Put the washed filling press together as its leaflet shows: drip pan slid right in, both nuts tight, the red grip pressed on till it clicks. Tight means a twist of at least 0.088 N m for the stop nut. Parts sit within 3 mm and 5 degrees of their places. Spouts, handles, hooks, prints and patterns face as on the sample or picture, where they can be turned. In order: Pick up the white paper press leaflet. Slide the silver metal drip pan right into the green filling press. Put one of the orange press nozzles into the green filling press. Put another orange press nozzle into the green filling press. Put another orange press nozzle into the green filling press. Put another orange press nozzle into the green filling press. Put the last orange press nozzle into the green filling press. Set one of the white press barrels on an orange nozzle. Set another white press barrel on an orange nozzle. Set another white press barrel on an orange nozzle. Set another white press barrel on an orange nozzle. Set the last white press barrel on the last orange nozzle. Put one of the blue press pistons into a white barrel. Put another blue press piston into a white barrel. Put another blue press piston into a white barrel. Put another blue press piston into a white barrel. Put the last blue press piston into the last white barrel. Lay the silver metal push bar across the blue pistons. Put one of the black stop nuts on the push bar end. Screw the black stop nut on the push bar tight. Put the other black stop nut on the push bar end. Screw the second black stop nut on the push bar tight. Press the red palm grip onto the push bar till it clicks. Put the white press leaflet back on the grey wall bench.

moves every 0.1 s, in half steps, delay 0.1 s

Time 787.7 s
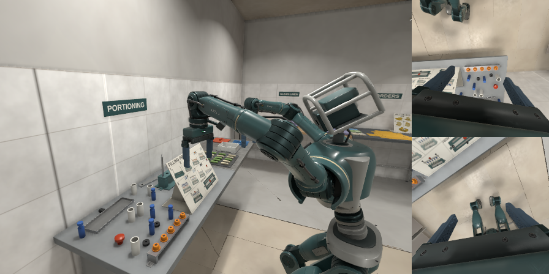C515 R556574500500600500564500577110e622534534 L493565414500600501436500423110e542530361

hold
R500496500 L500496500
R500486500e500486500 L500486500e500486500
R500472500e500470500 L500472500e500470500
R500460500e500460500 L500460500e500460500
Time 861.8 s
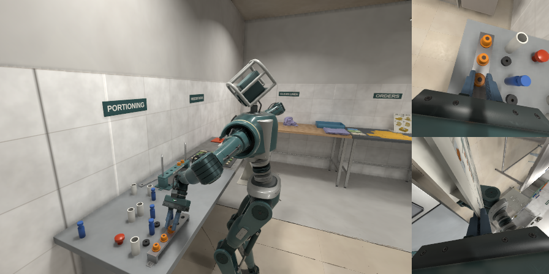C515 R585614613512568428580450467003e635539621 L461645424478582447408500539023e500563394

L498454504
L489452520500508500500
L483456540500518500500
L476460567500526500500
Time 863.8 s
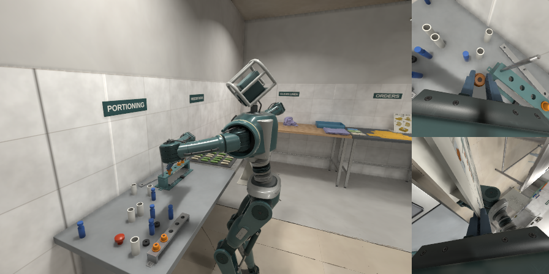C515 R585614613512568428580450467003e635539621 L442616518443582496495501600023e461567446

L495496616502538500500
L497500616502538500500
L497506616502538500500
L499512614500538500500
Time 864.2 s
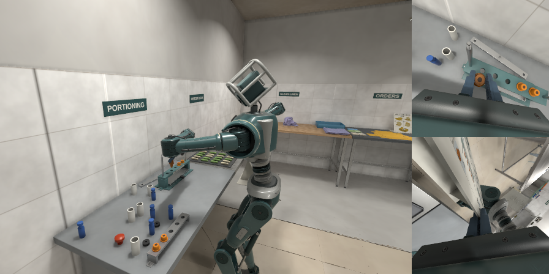C515 R585614613512568428580450467003e635539621 L441615547445582515526500597023e459566467

L503522608500536500500
L506536584502532500500
L506544558502526500500
L503540528502516500500
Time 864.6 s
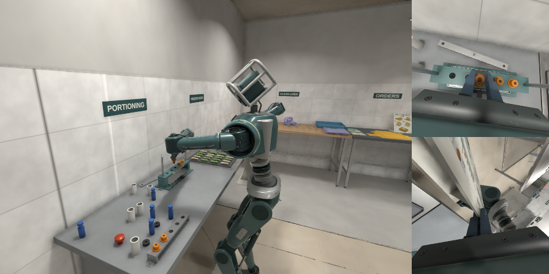C515 R585614613512568428580450467003e635539621 L442621568450582528549500587023e461570479

L502532510500508500500
L500518500
hold
L500500498
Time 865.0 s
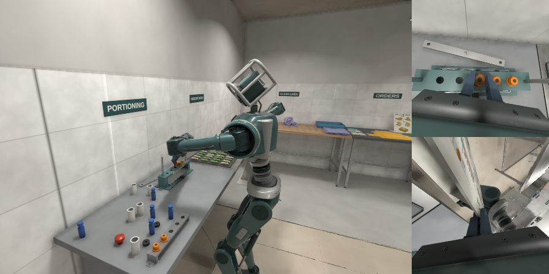C515 R585614613512568428580450467003e635539621 L442626570452582531554500584023e461572479

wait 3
L500502500
L500506500
L502510500
L502510500
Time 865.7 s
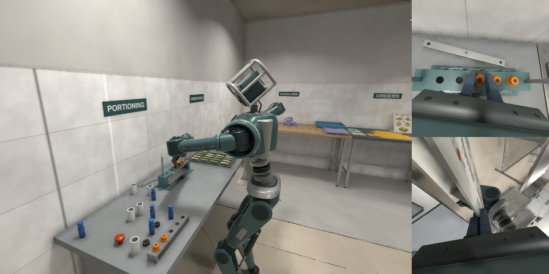C515 R585614613512568428580450467003e635539621 L442627570452582531554500584023e462572479

L500510500
L500510500
L500512500
L500512500
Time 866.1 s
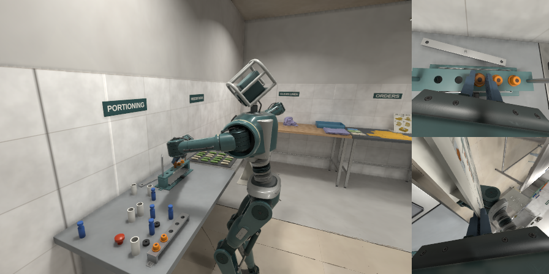C515 R585614613512568428580450467003e635539621 L443629570452582531554500584023e462574479

L500510500
L500510500
L500512500
L500512500
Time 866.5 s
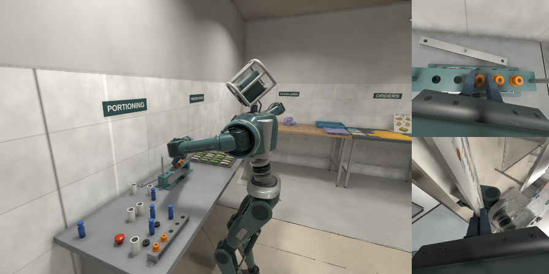C515 R585614613512568428580450467003e635539621 L443632570452582531554500584023e462575479

L500510500
L500510498
L500510498
L500510500
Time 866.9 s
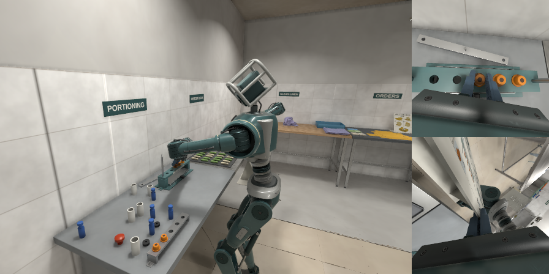C515 R585614613512568428580450467003e635539621 L443634570452582531554500584023e463576479

L500512500
L500512500
L500500500
hold
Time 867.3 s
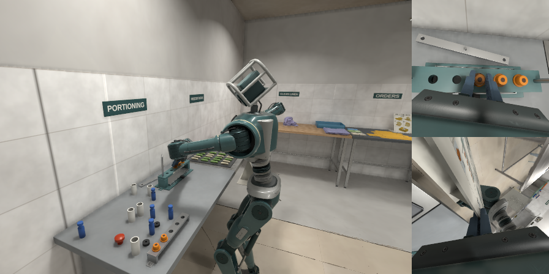C515 R585614613512568428580450467003e635539621 L443635570452582531554500584023e463576479

hold
hold
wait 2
L500500500500500500510
hold
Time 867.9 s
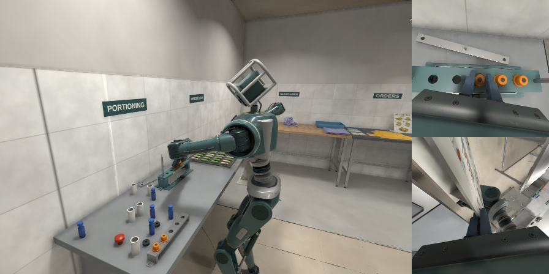C515 R585614613512568428580450467003e635539621 L443635570452582531554500584023e463576480

hold
hold
hold
L502490498
L504478496
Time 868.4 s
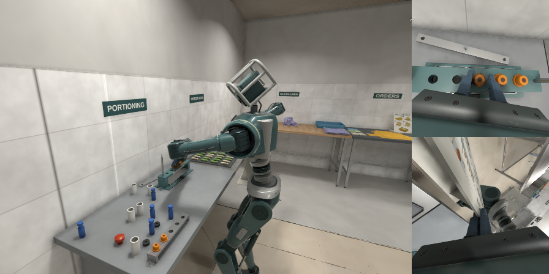C515 R585614613512568428580450467003e635539621 L443634570452582531554500584033e462576479

L506470484500494500500
L511466466500486500500
L504470440500476500500
L492476418500468500507
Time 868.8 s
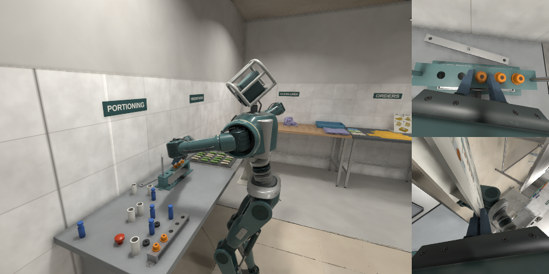C515 R585614613512568428580450467003e635539621 L444628565450582527548500588033e461573475

L485484404500464500500
L481490397500462500500
L479494397500462500500
L481496397500464500500
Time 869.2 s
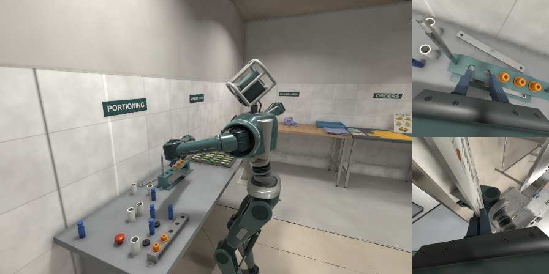C515 R585614613512568428580450467003e635539621 L442625547445582515526500596040e460572465

L483500396500464500500
L483502396500462500500
L485502396498462498500
L487502398498462498500
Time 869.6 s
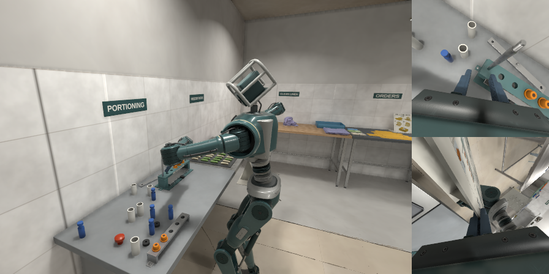C515 R585614613512568428580450467003e635539621 L437624521443582498496499600040e462572446

L489504398500464500500
L493506396500464500500e520492437
L495506394500462500500
L497506396498462500500
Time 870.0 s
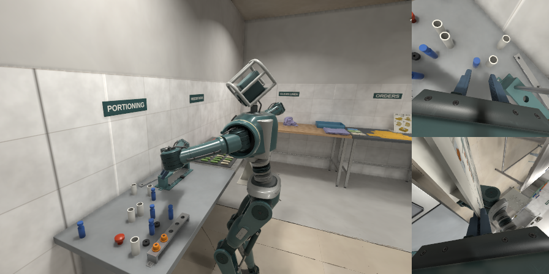C515 R585614613512568428580450467003e635539621 L435625502445582484472500596040e465572436

L499508396498464500500
L501506396500464500500
L505508398500462500500
L509510398500462500500
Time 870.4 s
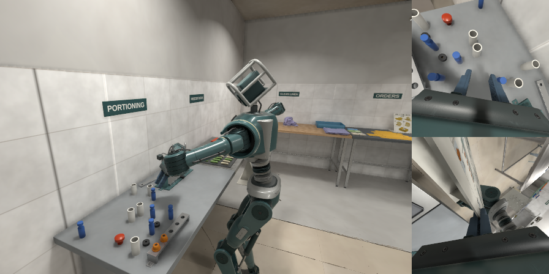C515 R585614613512568428580450467003e635539621 L435627476453582468444499583040e473570419

L511510398498464500500
L515510396498464500500
L519512398500464500500
L523512401500462500500
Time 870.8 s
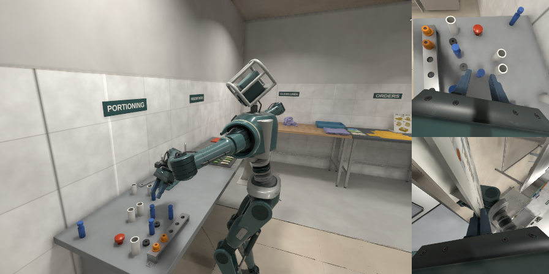C515 R585614613512568428580450467003e635539621 L437629457462582457425500566040e480569410

L529514403500462500500
L533516403500464500500
L539518405500464500500
L544518411500464498500
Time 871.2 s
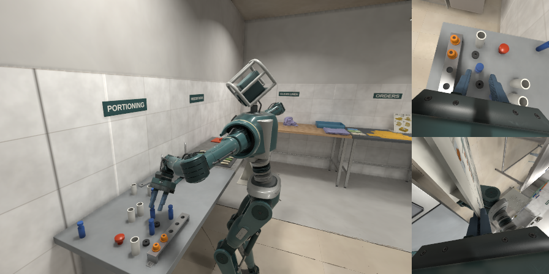C515 R585614613512568428580450467003e635539621 L443632435475582449410499543040e491565400

L550520421498466498500
L552520435498470500500
L539518457500478500500
L523516477500488500500
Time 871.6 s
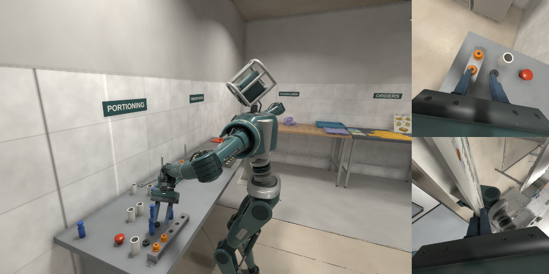C515 R585614613512568428580450467003e635539621 L455636417490582444401500517040e502560393

L510512490
L502506498500498500500
L500500500
hold
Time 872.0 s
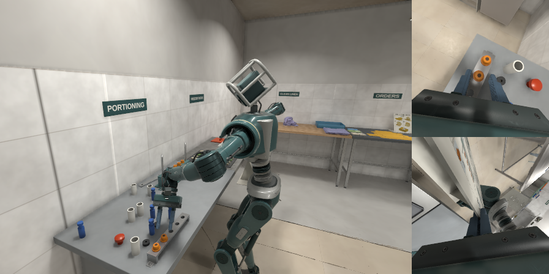C515 R585614613512568428580450467003e635539621 L457639415492582443401500513040e502560393

L500500500
L498506498
L498514494
L498524490500502500500
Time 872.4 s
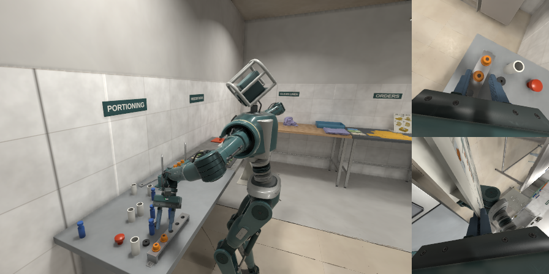C515 R585614613512568428580450467003e635539621 L457639415492582443401500513040e502560393

L498532488
L498532490
L498524494
L500512496
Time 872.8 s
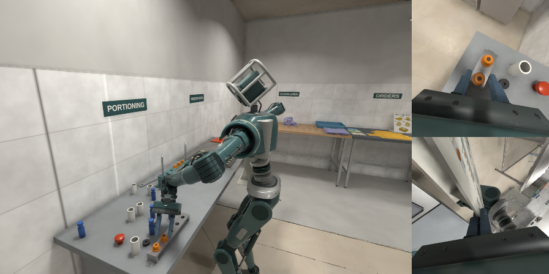C515 R585614613512568428580450467003e635539621 L456646412492582443401500514040e501562394

hold
L500500500
L500500502500500500478
hold
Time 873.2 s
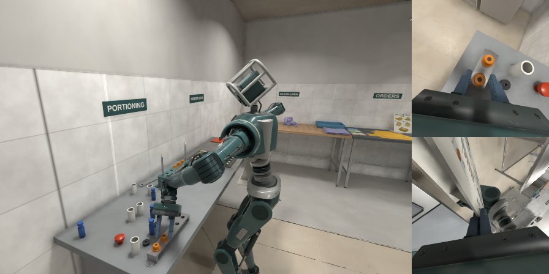C515 R585614613512568428580450467003e635539621 L456647412492582443401500514038e501562394

hold
hold
hold
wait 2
L500490500
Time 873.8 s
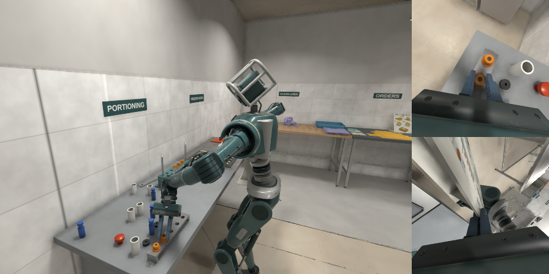C515 R585614613512568428580450467003e635539621 L456646412492582443401500514023e501562394

L500478500
L500466498
L498458500
L492458510500506500500
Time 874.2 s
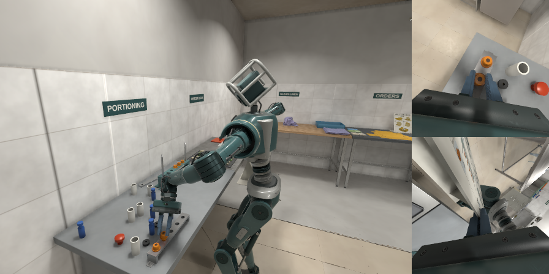C515 R585614613512568428580450467003e635539621 L456641412492582443401500514023e503560392

L481462522498512500500
L473468547498522500500
L466470573500530500500
L468472589500534500500
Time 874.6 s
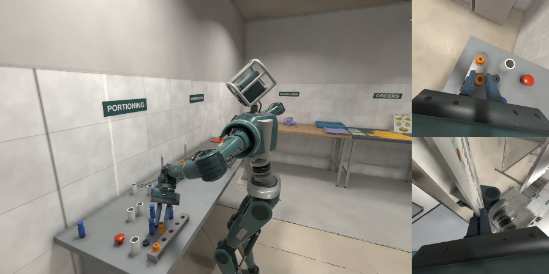C515 R585614613512568428580450467003e635539621 L452633420485582444403500526023e500561394

L473476597500536500500e449516529
L477480601500536500500
L477480601500536500500
L481484602500538500500
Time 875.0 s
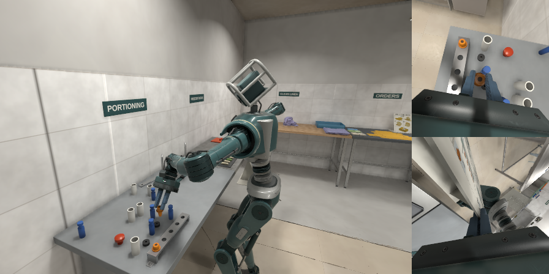C515 R585614613512568428580450467003e635539621 L446628441471582450414500551023e488565402

L483486604502538500500
L487486604502536500500
L487486606500536500500
L487488606500538500500
